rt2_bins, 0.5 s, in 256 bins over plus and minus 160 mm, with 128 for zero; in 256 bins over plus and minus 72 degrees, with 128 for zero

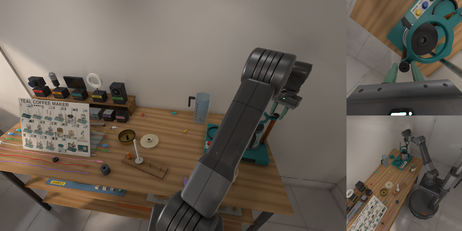R 609 -394 261, -1 0 -100, 71 71 0, 35. Base. Camera -83 11 780, 76 12 -64, 15 -99 0

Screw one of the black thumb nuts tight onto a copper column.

0 128 128 128 128 128 87 255 128 128 128
